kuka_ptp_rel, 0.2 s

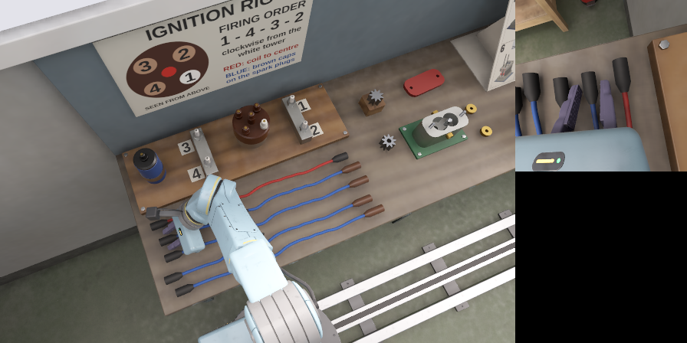R joints -3 9 0 121 34 71 42, 434 161 14, 1 71 -71, 100 -1 0, 29. Torso joints 218. Base. Camera 190 44 939, 31 -15 -94, -38 -92 2

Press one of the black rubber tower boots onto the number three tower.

GRIP(19.5)
